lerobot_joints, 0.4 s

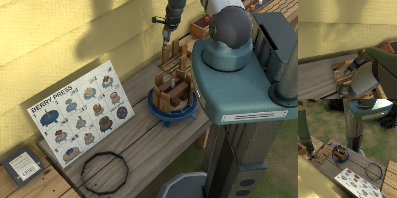R joints 83 73 81 8 22, 158 -559 186, 18 32 -93, -18 -92 -35, 15, tips 15 26 125, 15 68 126, 7 44 74. Torso joints 986. Base. Camera 352 708 1153, -6 -68 -73, -100 9 -1
{"j1.pos": 82.7, "j2.pos": 73.4, "j3.pos": 81.4, "j4.pos": 7.5, "j5.pos": 21.6, "grip.pos": 16, "thumb_x.pos": 15.1, "thumb_y.pos": 25.7, "thumb_z.pos": 124.5, "index_x.pos": 15.4, "index_y.pos": 68.4, "index_z.pos": 125.8, "middle_x.pos": 6.5, "middle_y.pos": 43.6, "middle_z.pos": 73.9, "t1.pos": 985.7, "forward.pos": 0.0, "left.pos": 0.0, "turn_left.pos": 0.0}

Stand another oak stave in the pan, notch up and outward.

{"j1.pos": 82.2, "j2.pos": 76.7, "j3.pos": 80.0, "j4.pos": -8.0, "j5.pos": -9.2, "grip.pos": 16, "thumb_x.pos": 15.2, "thumb_y.pos": 25.1, "thumb_z.pos": 124.7, "index_x.pos": 14.5, "index_y.pos": 68.4, "index_z.pos": 126.0, "middle_x.pos": 5.7, "middle_y.pos": 43.4, "middle_z.pos": 73.5, "t1.pos": 985.7, "forward.pos": 0.0, "left.pos": 0.0, "turn_left.pos": 0.0}
